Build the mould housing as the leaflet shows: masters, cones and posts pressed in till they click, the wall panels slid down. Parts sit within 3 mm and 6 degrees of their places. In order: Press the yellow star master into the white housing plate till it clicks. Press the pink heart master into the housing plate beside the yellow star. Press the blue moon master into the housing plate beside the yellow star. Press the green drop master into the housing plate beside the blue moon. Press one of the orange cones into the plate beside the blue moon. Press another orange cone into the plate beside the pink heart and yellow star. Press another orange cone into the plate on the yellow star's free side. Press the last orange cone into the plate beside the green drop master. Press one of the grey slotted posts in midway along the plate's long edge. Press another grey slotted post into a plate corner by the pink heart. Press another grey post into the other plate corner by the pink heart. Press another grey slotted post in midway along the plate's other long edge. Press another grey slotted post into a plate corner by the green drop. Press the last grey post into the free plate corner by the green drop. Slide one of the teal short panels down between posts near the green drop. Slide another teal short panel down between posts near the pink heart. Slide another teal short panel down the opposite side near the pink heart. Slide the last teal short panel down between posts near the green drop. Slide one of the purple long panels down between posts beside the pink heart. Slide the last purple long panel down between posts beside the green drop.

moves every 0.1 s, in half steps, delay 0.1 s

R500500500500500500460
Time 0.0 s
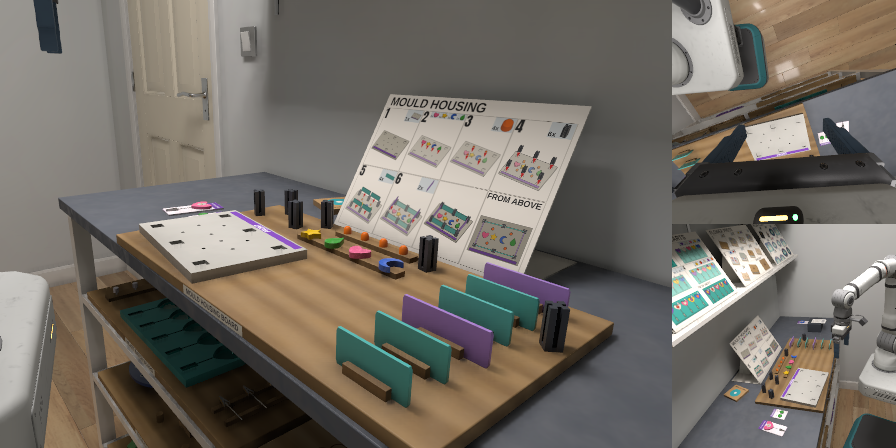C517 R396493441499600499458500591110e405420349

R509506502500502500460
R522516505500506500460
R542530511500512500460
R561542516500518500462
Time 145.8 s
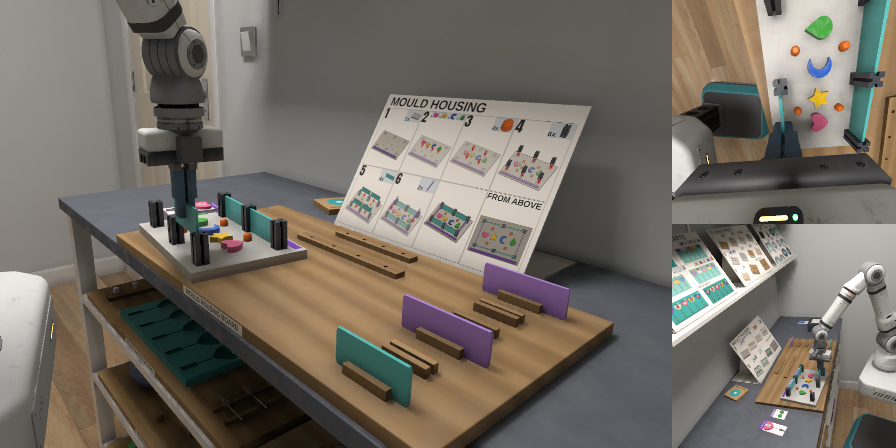C517 R444552431499600500582501557003e419426371

R500502500
R500514500
R500530500
R500538500
R500538500
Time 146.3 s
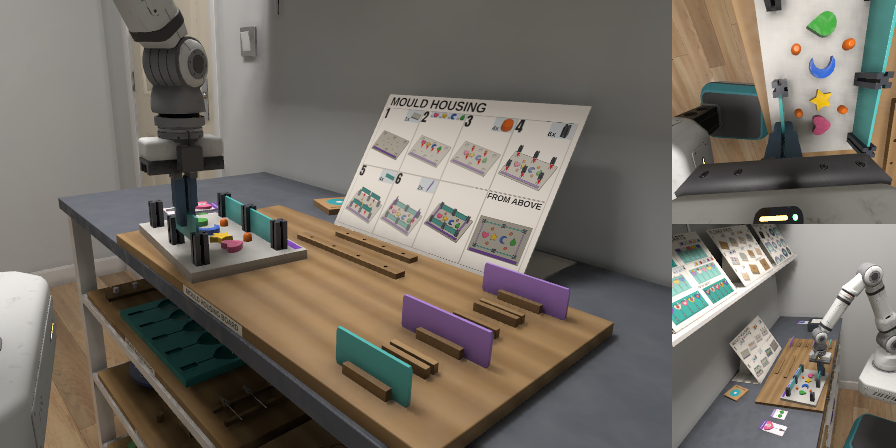C517 R444557431499600500582501557003e420427373

R500530500
R500518500
hold
R500502500
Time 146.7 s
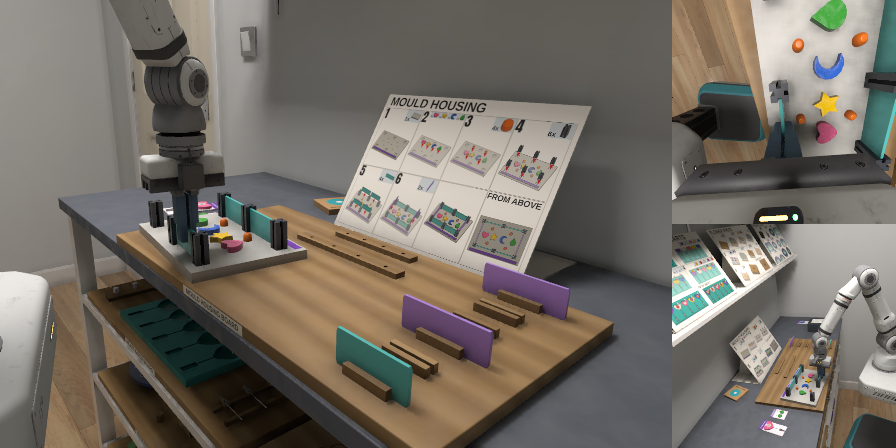C517 R444562431499600500582501557003e422429378

hold
hold
R500500500
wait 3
R500500500500500500511
hold
hold
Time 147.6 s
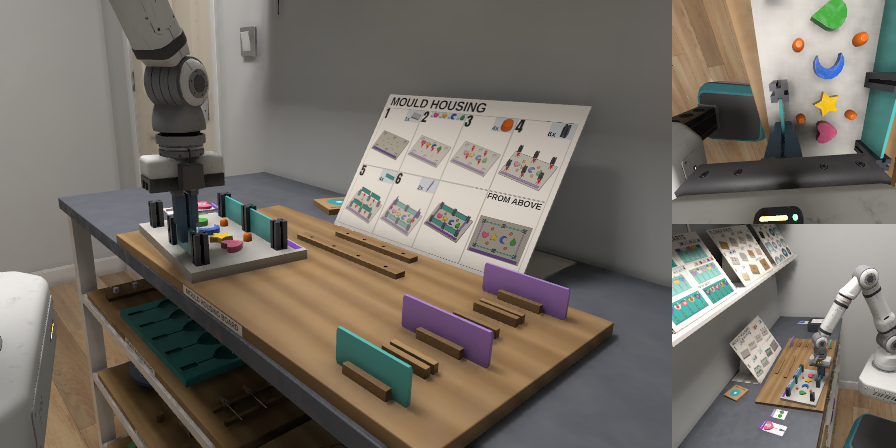C517 R444562431499600500582501557006e422429378

hold
R500494500
R500478500
R505462495
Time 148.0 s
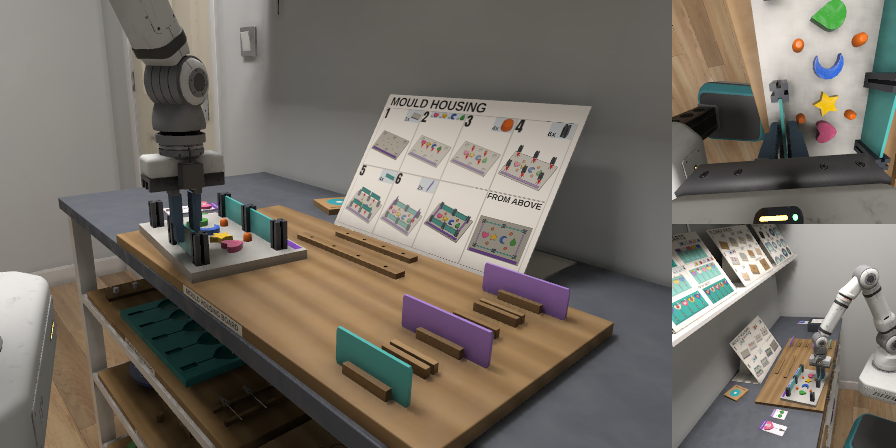C517 R444561431499600500582501557014e422429378

R514450482
R530450462500500500506
R552468434500498500500
R570488415
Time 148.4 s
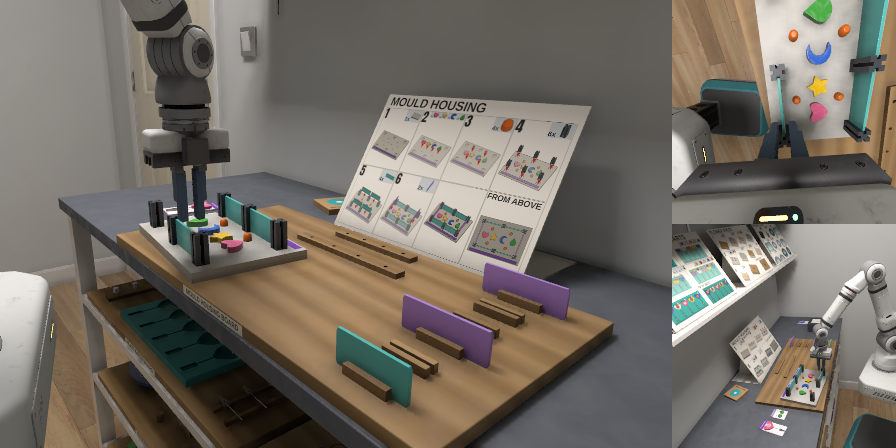C517 R449551425499600500582501557014e420425369

R577498408498496500500
R576500406498496499500
R578500405498496499500
R578500405498496499500
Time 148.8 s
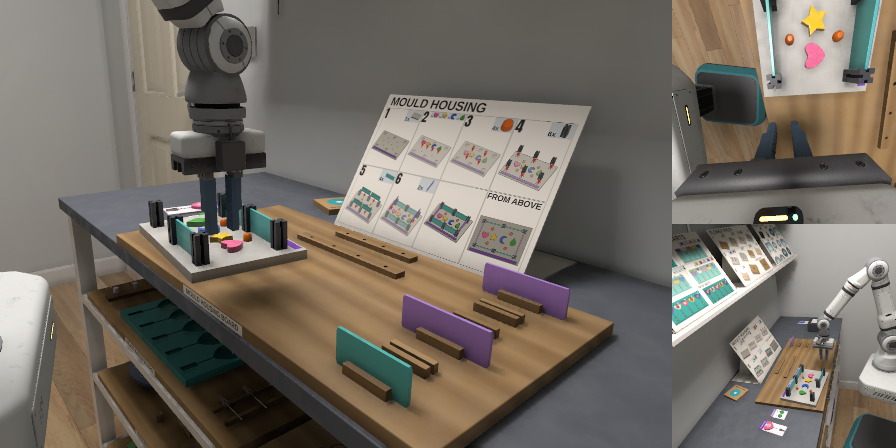C517 R465550406499600500581501559020e422423359

R579502407498496499500
R577502408498496499500
R579500407500494498500
R579500407
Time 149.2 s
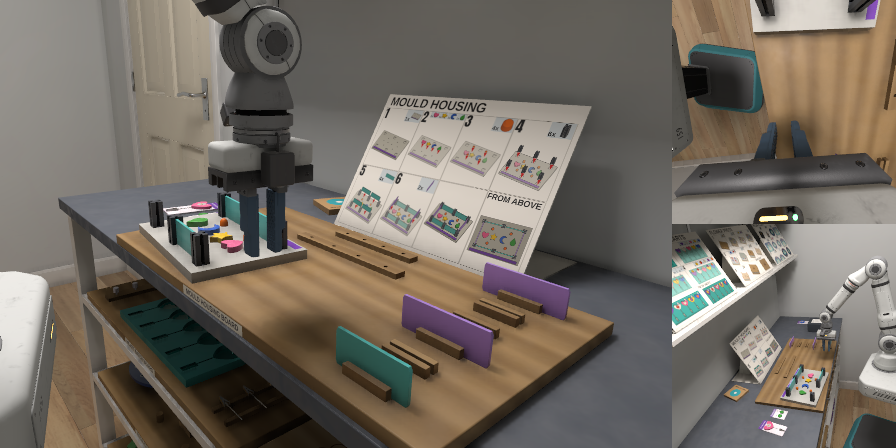C517 R482550386498600500579501561020e427423353

R577500408498496499500
R575500410
R571502417498496499500
R562506426
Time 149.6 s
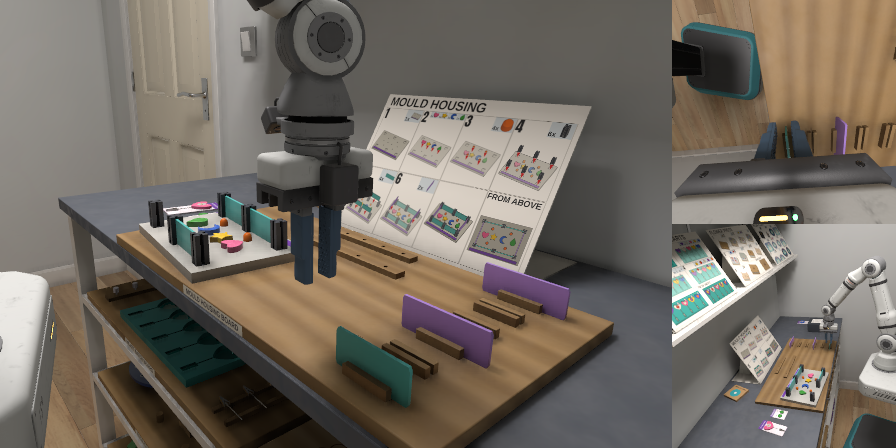C517 R498550366499600501577501563020e434424348

R553510438498498500500
R542516451498498500500
R531524466
R518526479
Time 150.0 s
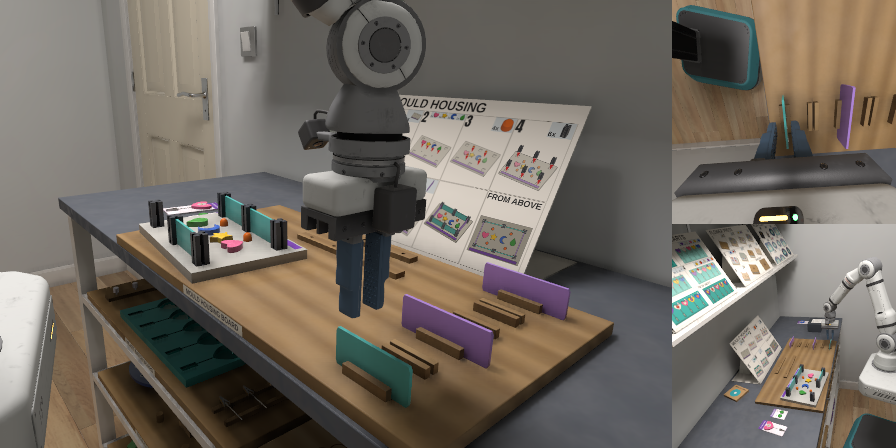C517 R508553354498600500576501565020e443427345

R508524492
R501516498
hold
hold
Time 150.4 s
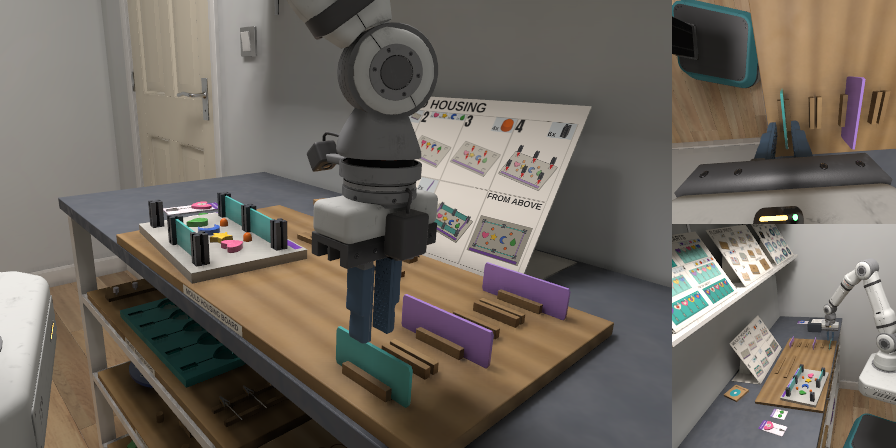C517 R510557352499600500576501565020e448429344

hold
R500512500500500500496
R502524500
R502530500
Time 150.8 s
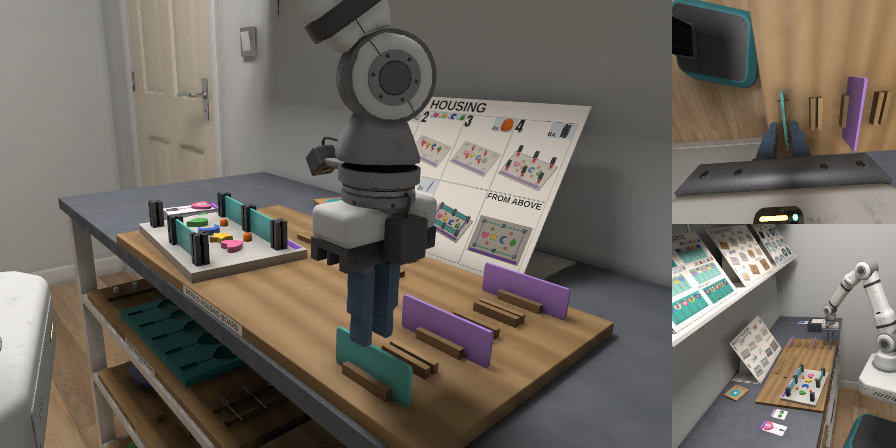C517 R510559352499600500576501565016e449429344

R500530500
R500524500
R500516500
R500510500
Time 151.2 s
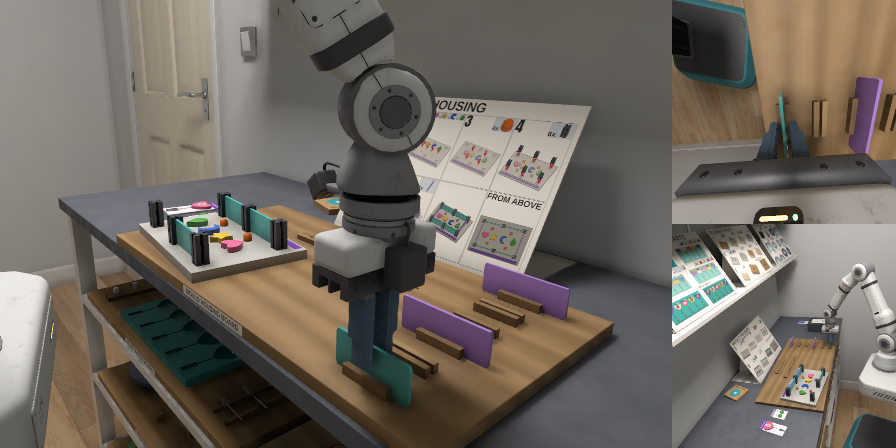C517 R510565352499600500576501565016e453432345

R500504500500500498484
hold
R500500500500500500500
R500500500
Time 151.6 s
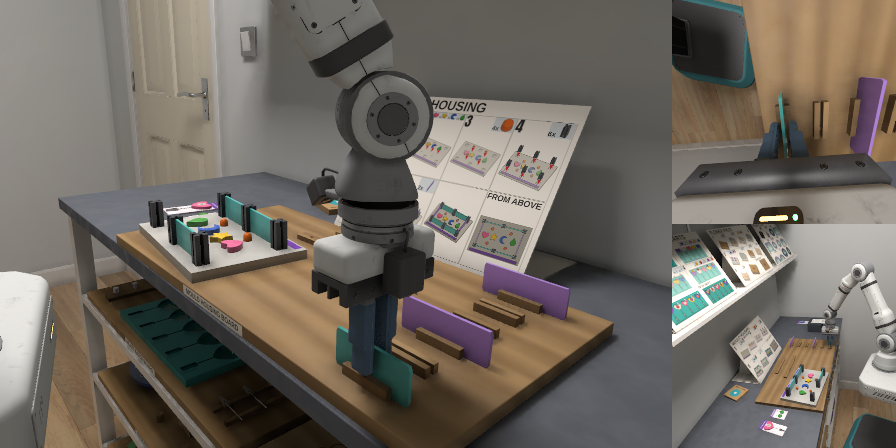C517 R510566352499600500576501565010e454432345

hold
hold
R500496500
R500482500
R498462500
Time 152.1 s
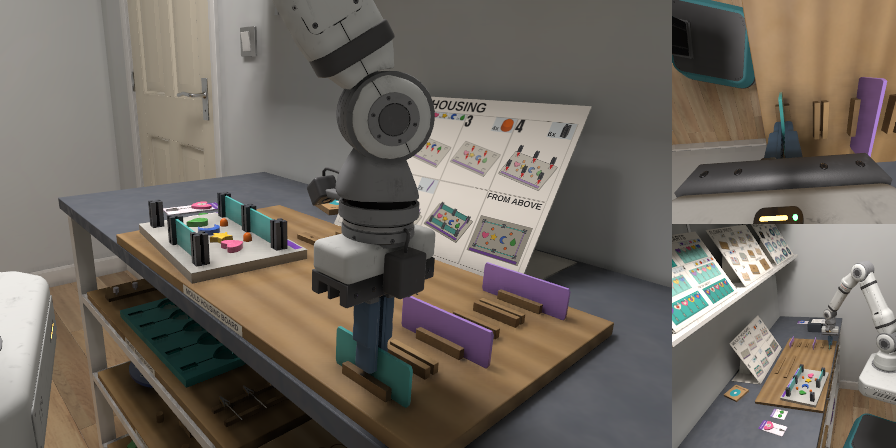C517 R510566352499600500576501565003e454432345

R493436506
R486420518
R465420543500502500500
R446436566
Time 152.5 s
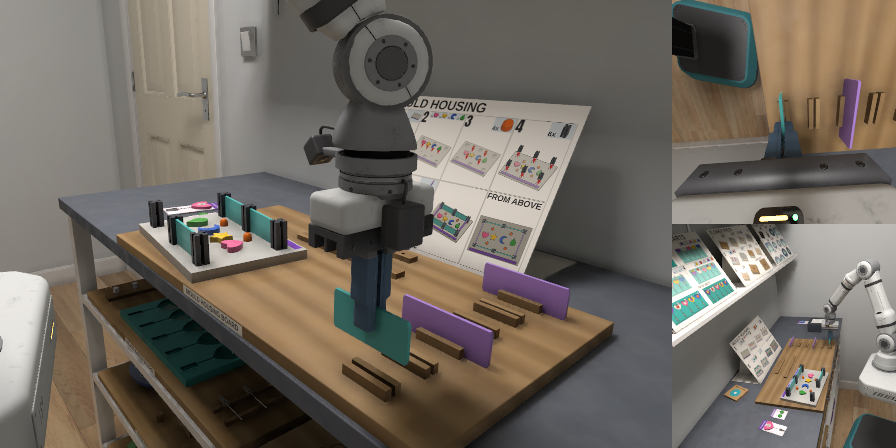C517 R509553354499600500576501565003e444427345

R432462584500502502500
R423486592500504502500
R422498597
R421500599502502501500
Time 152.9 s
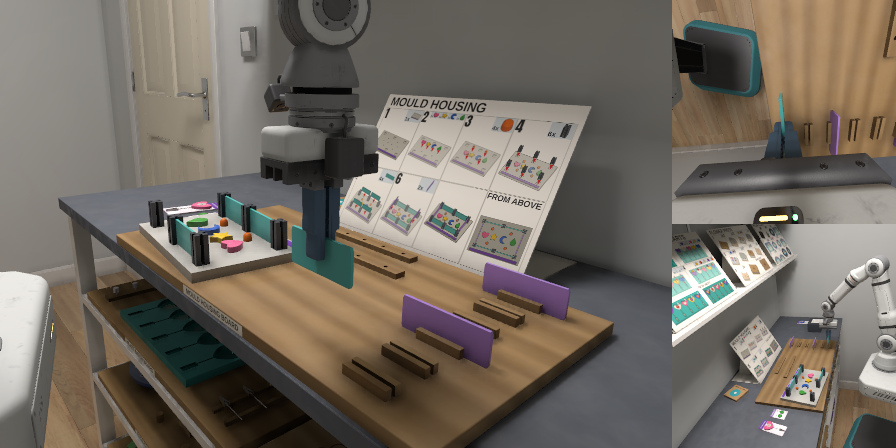C517 R495544371499600499578501563003e429423348

R421502599502502501500
R423502599502504501500
R422502597502504501500
R422502597502504501500
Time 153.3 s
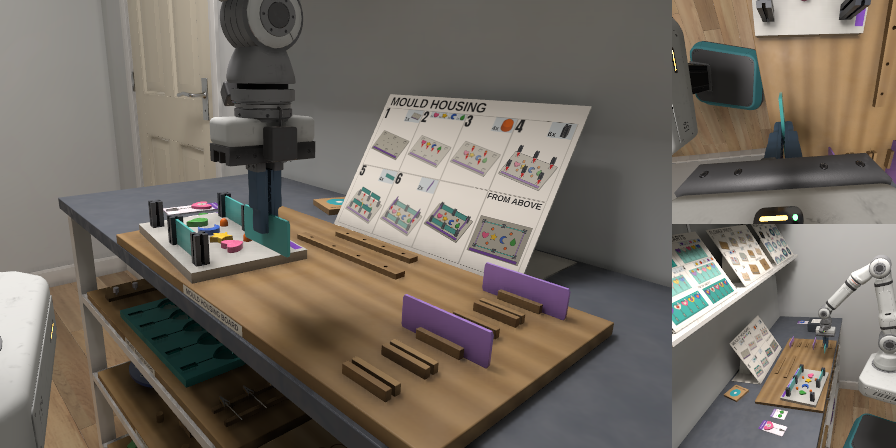C517 R478544392499600499579501562003e423422351

R421502599
R421500599502502501500
R423500599502504501500
R423500599
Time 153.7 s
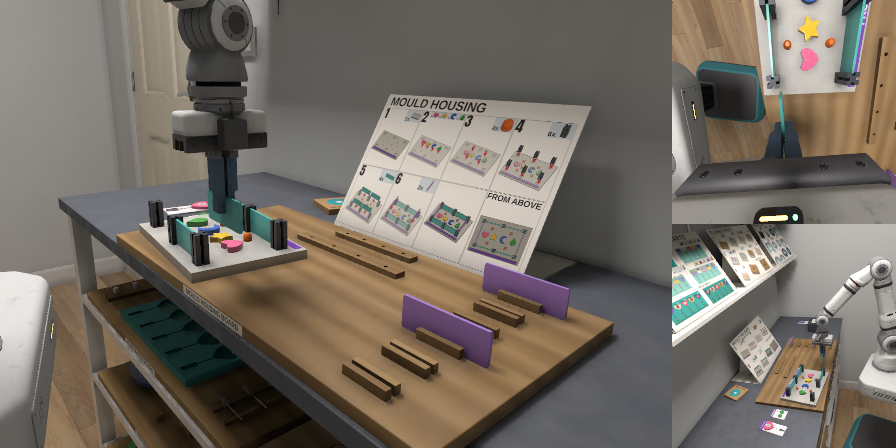C517 R461544412499600499580501560003e420422357

R423502599500502502500
R423502599500504502500
R428502593
R434502584502502501500
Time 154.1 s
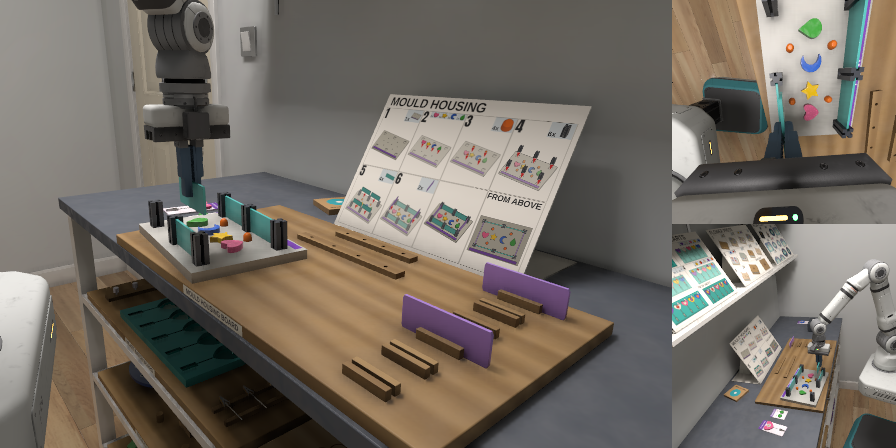C517 R445544433499600499582501558003e418424367

R443504571
R451508563
R463512550
R471516536500502500500
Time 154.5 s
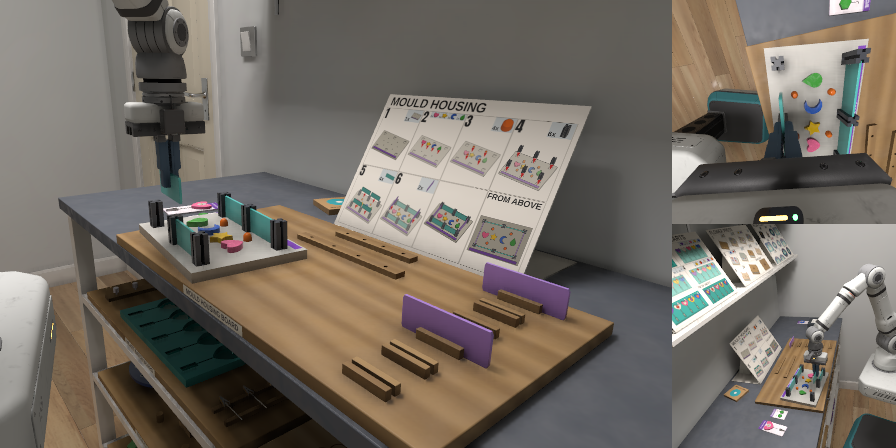C517 R432545449499600499582501557003e415428377

R484518518
R496516507
R500510502
hold
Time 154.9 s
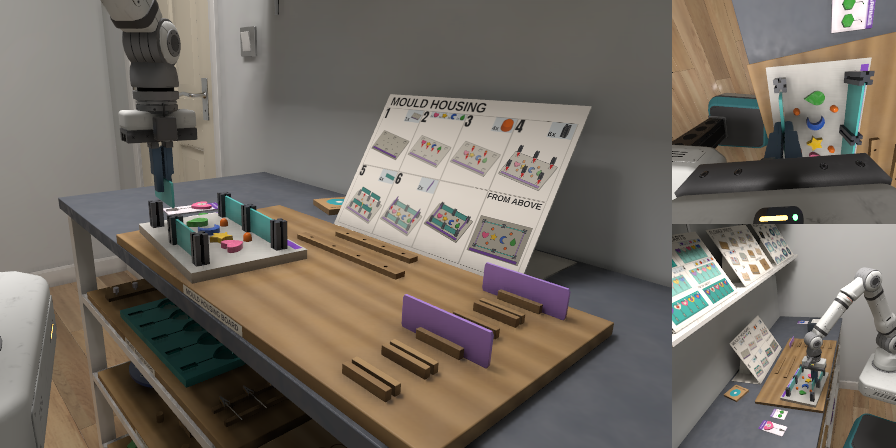C517 R428548454499600499583501556003e414430383

hold
hold
R498504499
R496510499
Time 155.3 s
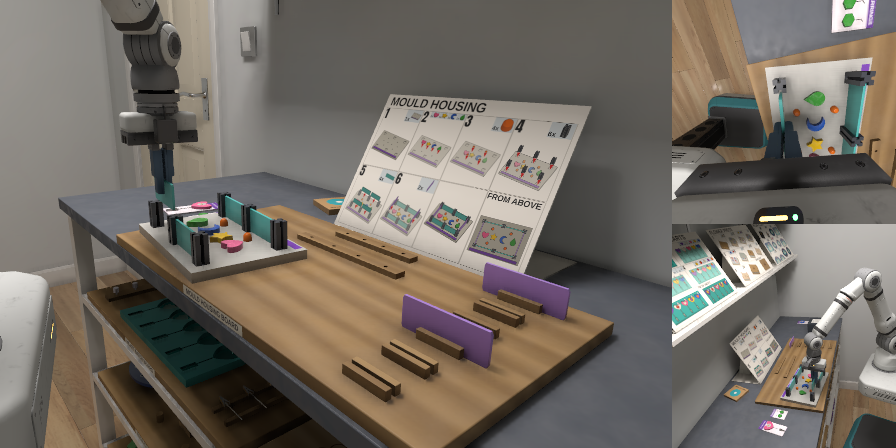C517 R428549454499600499583501556003e415430383

R498512500
R500510500
R500510500
R500510500
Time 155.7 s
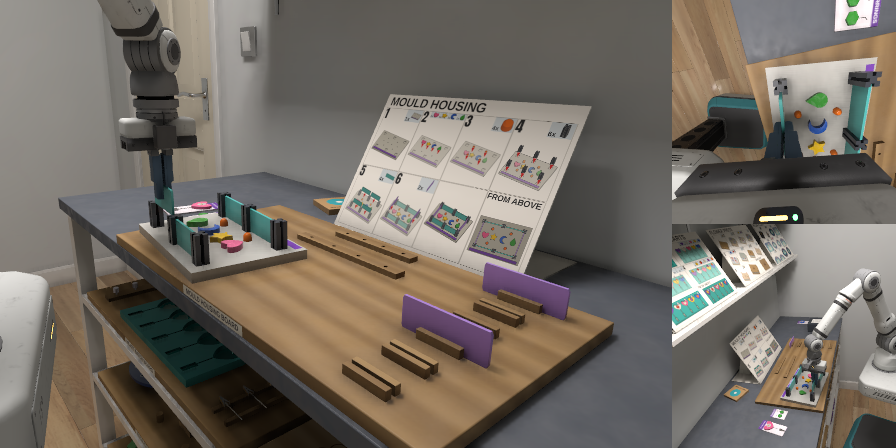C517 R428551454499600499583501556003e415431384

hold
hold
hold
R500514500
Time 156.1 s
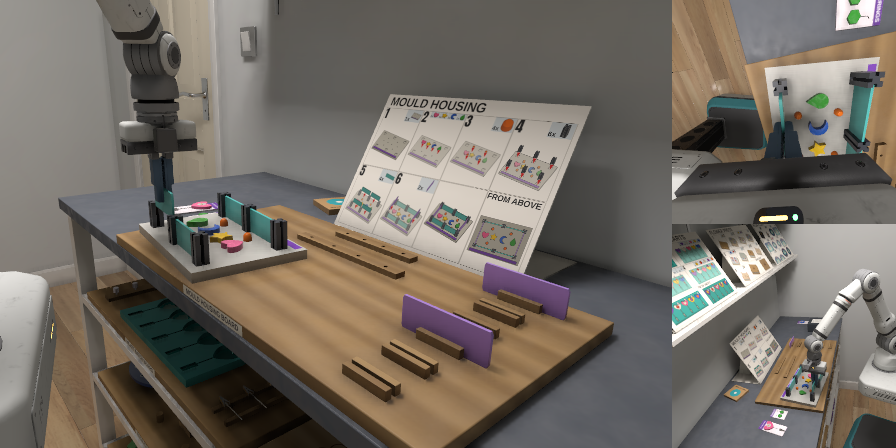C517 R428552454499600499583501556003e415431385

R500530500
R500540500
R500538500
R500530500
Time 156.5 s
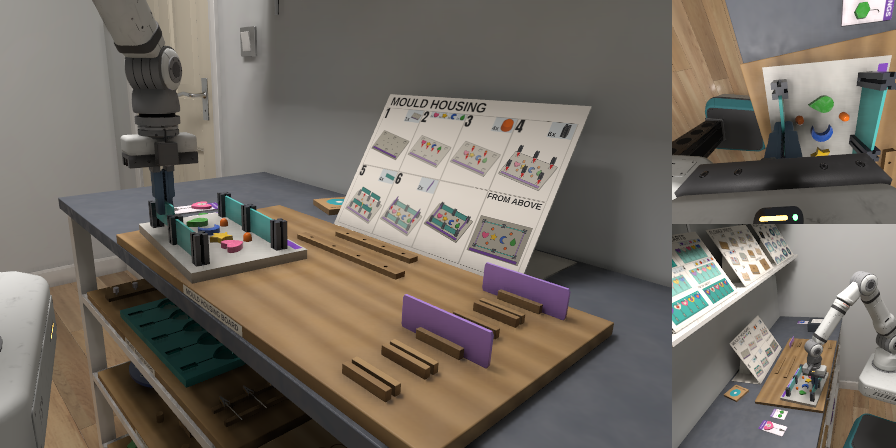C517 R428559454499600499583501556003e415433388

R500518500
hold
R500502500
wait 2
R500502500500500502511
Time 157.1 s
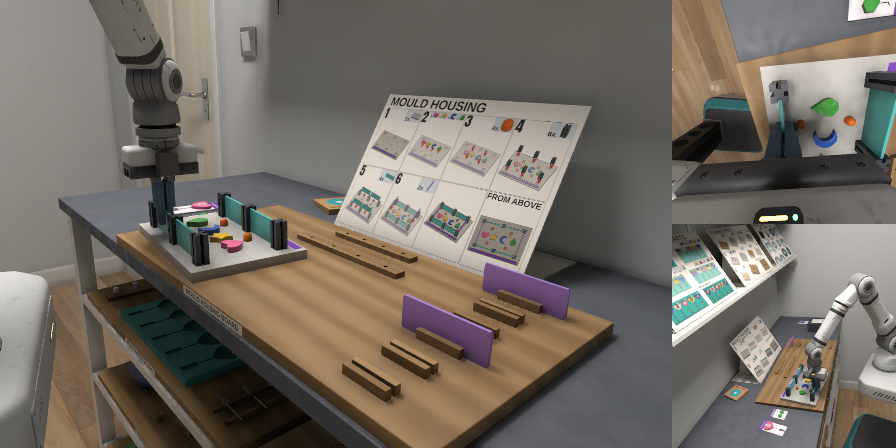C517 R428562454500600499583501556003e416435391

hold
hold
hold
R500488500
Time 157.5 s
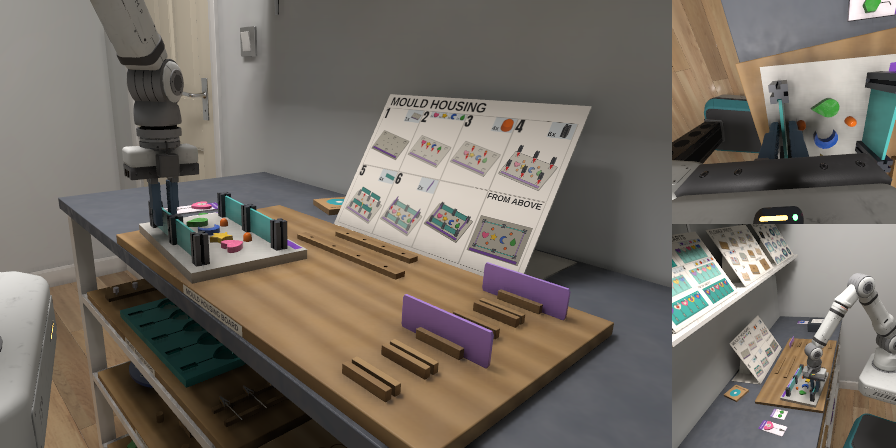C517 R428562454499600499583502556014e416435391

R500470500
R505450495
R514434489
R538440468500498498506
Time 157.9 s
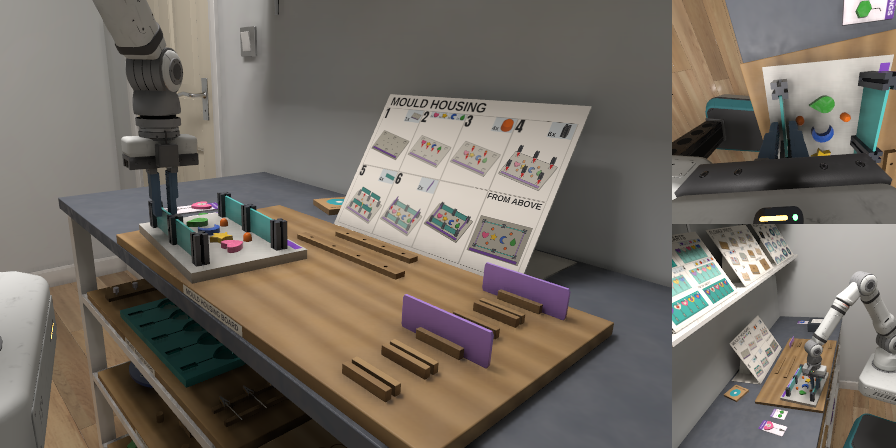C517 R428557453499600499583501556014e416432387

R569466443
R591488425500498500500
R598498421
R598500419500498500500
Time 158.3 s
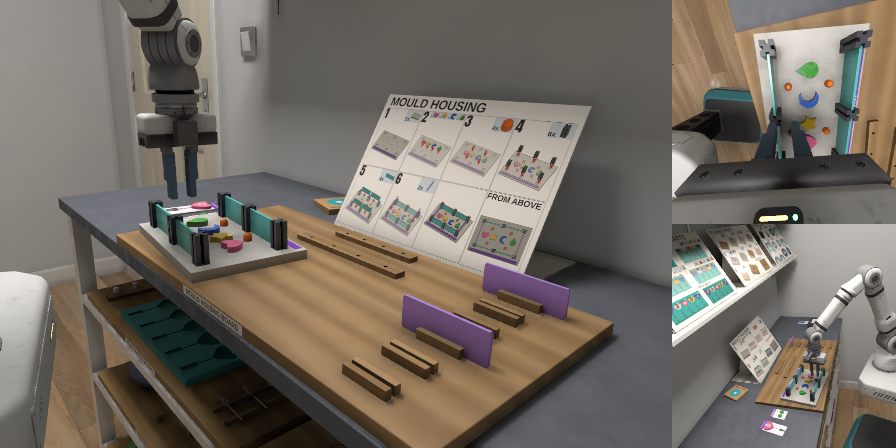C517 R441548443499600500582501557020e419427376

R596500420498496499500
R598500421498496499500
R598502421
R598502421500496498500
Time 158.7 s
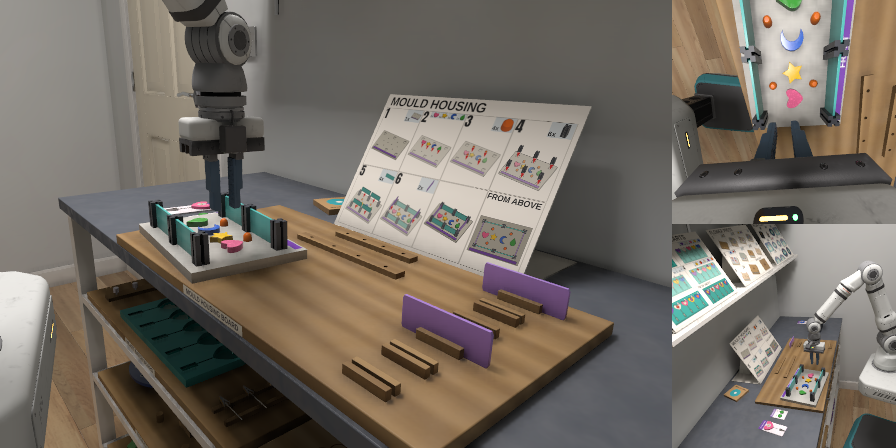C517 R462548426499600500581501559020e425426368

R598500419
R598500419500496498500
R600500421498496499500
R600500421498496499500
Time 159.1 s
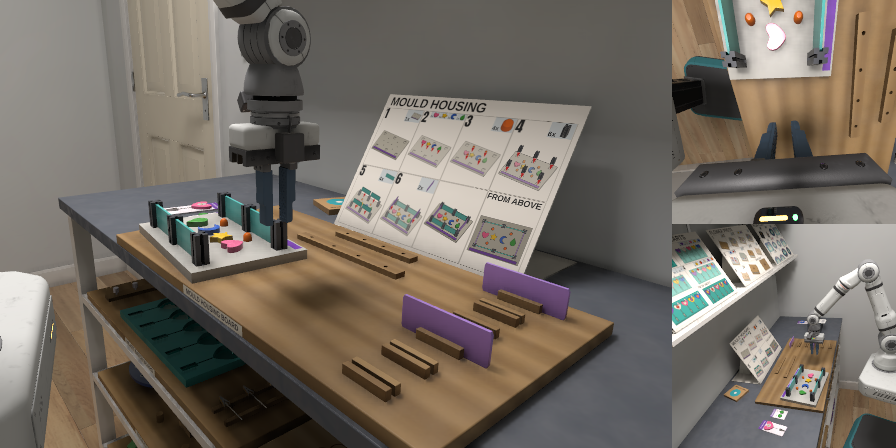C517 R483548409499600501579501561020e432426362

R600502421
R598500421500498498500
R598500421498496500500
R595500424
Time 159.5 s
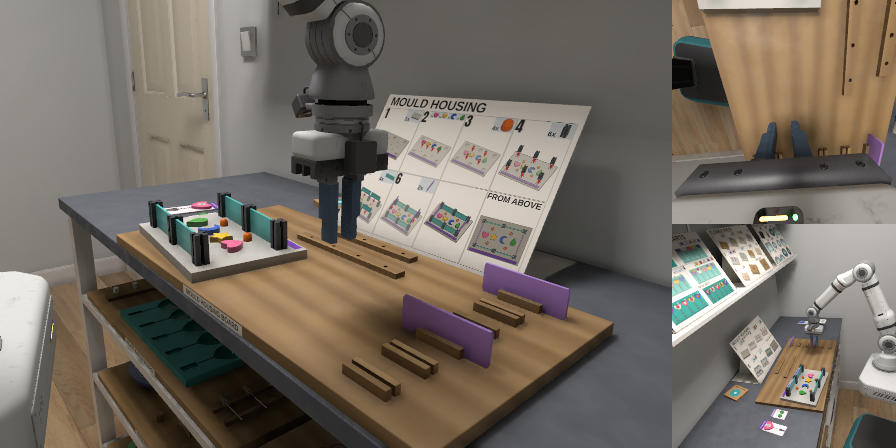C517 R505548392499600500578501563020e442428358

R590504429498498499500
R580510438500498498500
R566518447500498498500
R550528461
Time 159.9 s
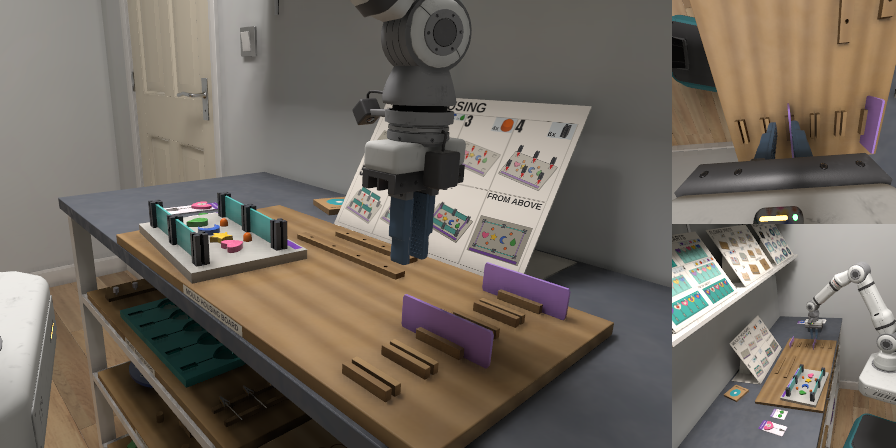C517 R523549376499600500576501565020e453433354

R531534476
R516534488
R505526497
R500516500
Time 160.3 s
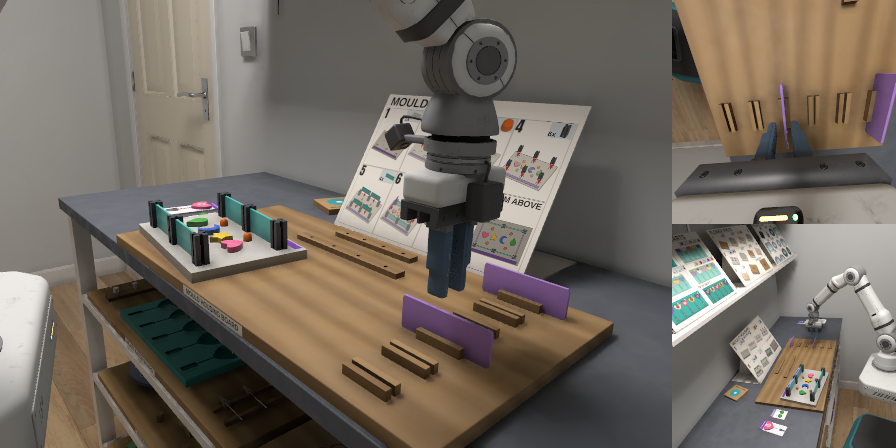C517 R531555370499600500576501565020e461437353

hold
hold
hold
R500512500500498500496
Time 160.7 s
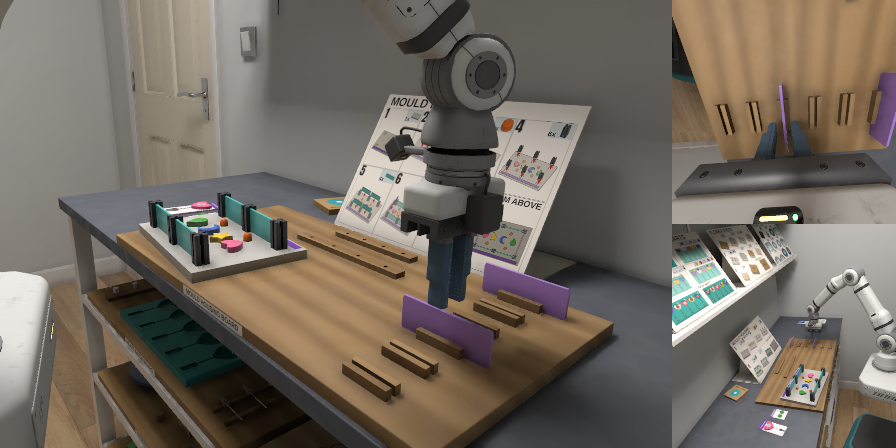C517 R531558370499600500576501565020e462438353

R498524500
R498530500
R500528502
R500524502
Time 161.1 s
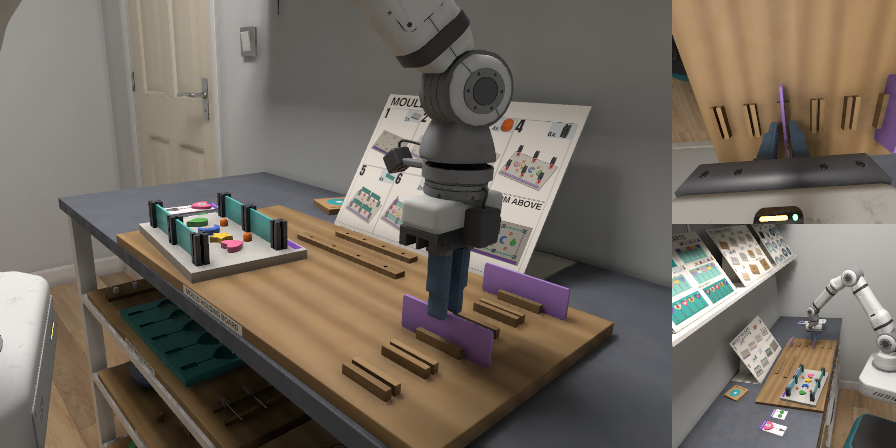C517 R531562370499600500576501566016e464439354

R500518500
R500508500
R500502500500502500484
hold
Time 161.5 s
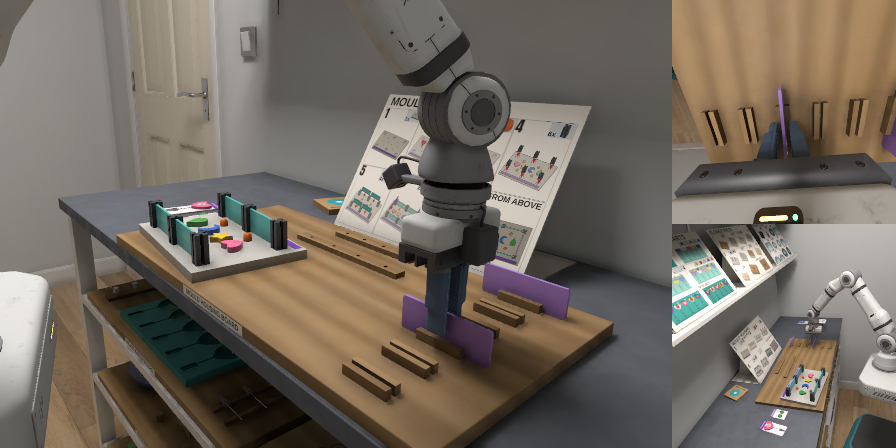C517 R531566371499600500576501566016e466441354

hold
hold
R500498500
R500482500
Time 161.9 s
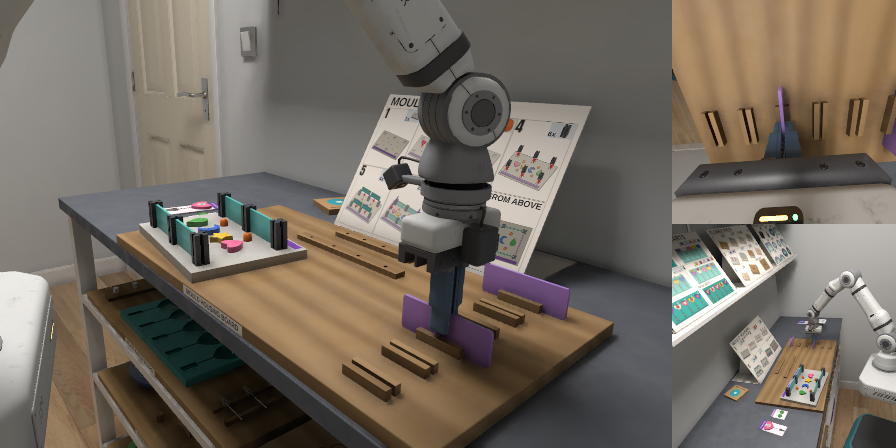C517 R531566371499600500576501565003e466441354

R498462500500496500500
R493438504500488500500
R482422512500476500500
R459422534500464500500
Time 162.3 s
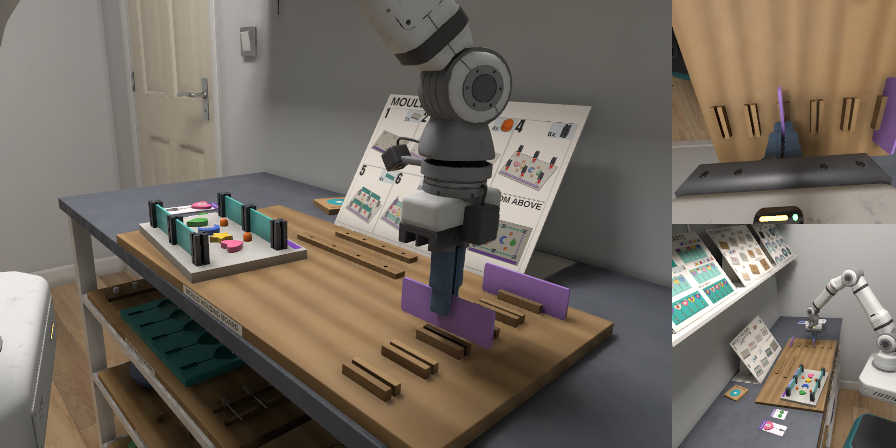C517 R530558371499600500573501568003e462438354

R435436557500456500500
R420462570500450500500
R411484577500444502500
R408498579500440502500
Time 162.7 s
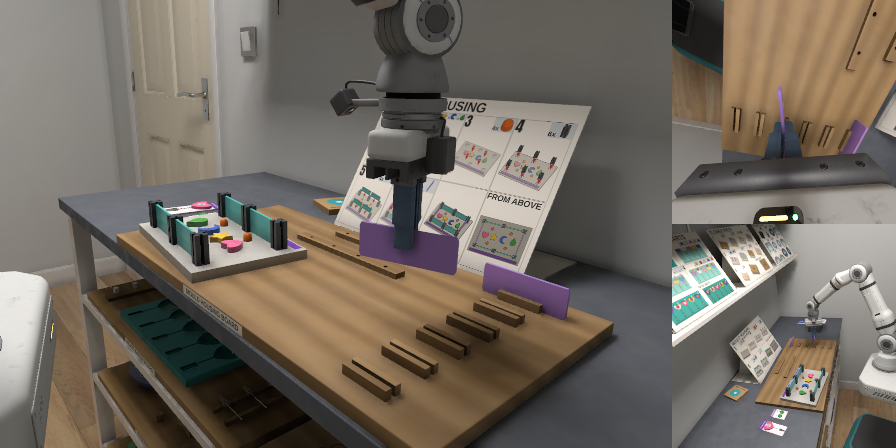C517 R518545382500600499549500587003e448430355

R408500581500440502500
R408500581500440502500
R408500581500438502500
R408502581500440502500
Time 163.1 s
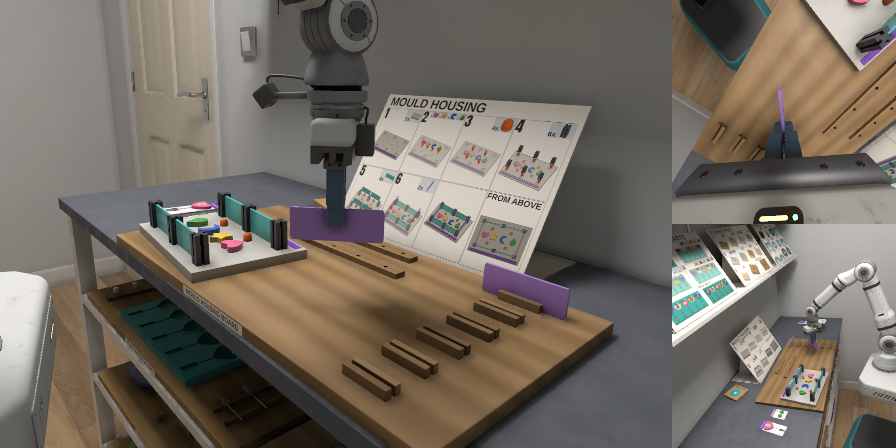C517 R499544399500600499506501600003e437427359

R410502579502444501500
R415500574502450501500
R423500566500458502500
R434504559500466502500
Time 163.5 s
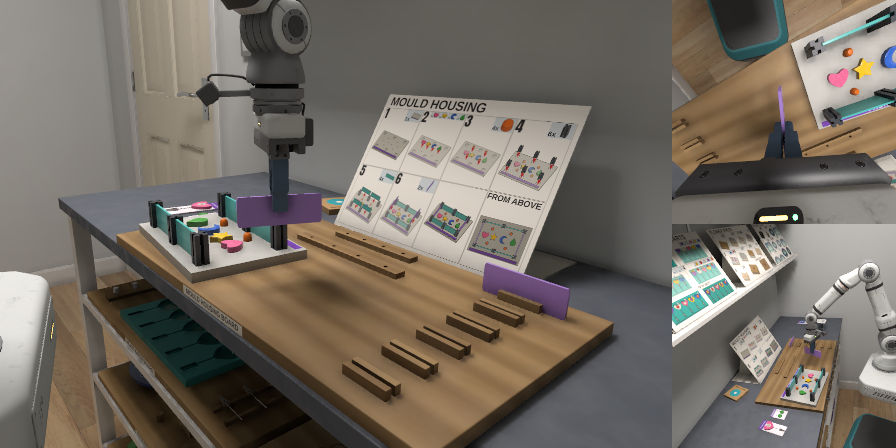C517 R479544416500600499465500594003e429425364

R444508550500474502500
R456512539500480502500
R468516528502486501500
R483518516
